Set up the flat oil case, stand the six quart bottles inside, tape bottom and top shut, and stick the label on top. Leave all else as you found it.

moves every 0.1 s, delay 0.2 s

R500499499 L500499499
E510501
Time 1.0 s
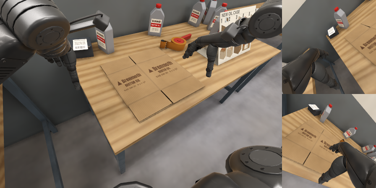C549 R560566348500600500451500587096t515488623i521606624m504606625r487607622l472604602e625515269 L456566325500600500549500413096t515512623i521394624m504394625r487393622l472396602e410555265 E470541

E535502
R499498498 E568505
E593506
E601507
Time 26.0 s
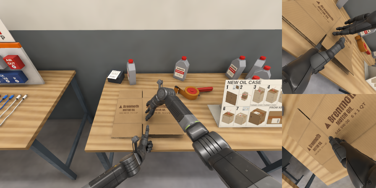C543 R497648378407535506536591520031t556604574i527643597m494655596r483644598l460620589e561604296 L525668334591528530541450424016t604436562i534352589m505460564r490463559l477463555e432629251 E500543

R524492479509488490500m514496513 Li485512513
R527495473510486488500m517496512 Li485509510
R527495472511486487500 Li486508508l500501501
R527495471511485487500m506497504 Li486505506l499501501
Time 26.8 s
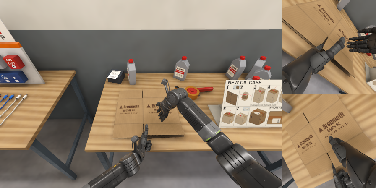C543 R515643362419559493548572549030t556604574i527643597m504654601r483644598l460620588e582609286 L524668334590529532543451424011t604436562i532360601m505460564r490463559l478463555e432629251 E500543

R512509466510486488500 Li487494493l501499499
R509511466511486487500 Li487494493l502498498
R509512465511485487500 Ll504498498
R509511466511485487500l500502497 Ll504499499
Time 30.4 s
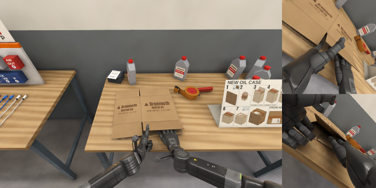C543 R538683341497595532491468594029t556604574i527643597m505651605r482645597l460621588e602614261 L525668334591529529540450423016t604436562i532350588m505460564r490463559l478462555e431629253 E500543

R491476508m498505495 Li486501502l502502500
R488471506m499503496e502493511 Li485503504l503502499
R484465504m500501499r501500500e502493513 Li485505506l504501499
R480461502m500503496e499494514 Li485508510l502499499
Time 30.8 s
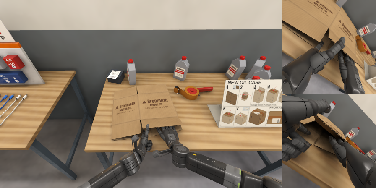C543 R537677344497595531491468594029t556604574i527643597m503653603r482645598l461621588e602612264 L524668334591529530541451423016t604436562i532350587m505460564r490463559l477463555e431629253 E500543

R476459501500500500500m500502496e495496514 Li485512514l500499500
R472460502i501502498m501502496r501501499 Lt503505497i485513514
R471464502 Lt501502499i485513513l500499500
R475472501i501502498m501501498r500501498 Lt499499500i485512512l500499500
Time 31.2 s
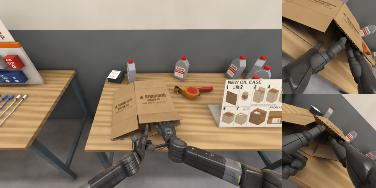C543 R530664345497595531492468595029t556604574i526642598m503653603r482644598l461621588e602610268 L523668335590529531542452423016t605438561i532353591m505460564r490463559l480463554e431629252 E500543

R480479501i501502497m501500499 Lt497496502i486509509
R488487501m500500499r501502497 Lt497496502i486506507l499499501
Rm500501499 Lt497497501i486503503l498500501
Ri500501498m500501499 Lt498498501i486500500
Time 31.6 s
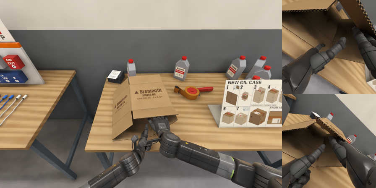C543 R522654345497595531492468595029t556604574i527645596m504651605r482643599l461621588e597611273 L523668335590529532542451424013t605438561i531360600m505460564r490463559l479462554e432629252 E500543

Ri500501498m500501498 Lt498498501i486498498
Ri500501498m500503496 Li486497496
R501499501i500502497m500502497 Li486496495l502500500
R506504501m500502498 Li487494492
